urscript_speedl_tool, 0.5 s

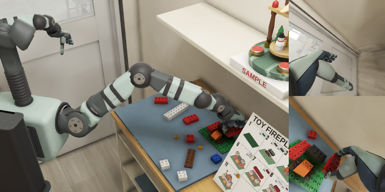R 300 970 1035, 1 100 0, 91 -1 40, 59, tips 13 5 105, 19 76 106, 5 76 105, -9 36 47. L -418 829 1497, 0 100 0, -28 0 -96, 81, tips 13 10 103, 18 -89 104, 3 -89 105, -11 -90 102. Base. Camera 1063, -3 61 80, 100 5 0

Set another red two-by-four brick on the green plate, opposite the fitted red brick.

speedl(in_tool([-0.004, -0.010, 0.081, 0.00, 0.00, -0.11]), a=5) # right
rq_move(116) # right
set_thumb([0.000, 0.000, 0.000]) # right
set_index([0.000, 0.000, 0.000]) # right
set_middle([0.000, 0.000, 0.000]) # right
set_ring([0.000, 0.000, 0.000]) # right
speedl(in_tool([0.001, -0.001, 0.000, 0.00, 0.00, 0.00]), a=5) # left
rq_move(0) # left
set_thumb([0.000, 0.000, 0.000]) # left
set_index([0.000, 0.000, 0.000]) # left
set_middle([0.000, 0.000, 0.000]) # left
set_ring([0.000, 0.000, 0.000]) # left
set_base([0.000, 0.000, 0.000])
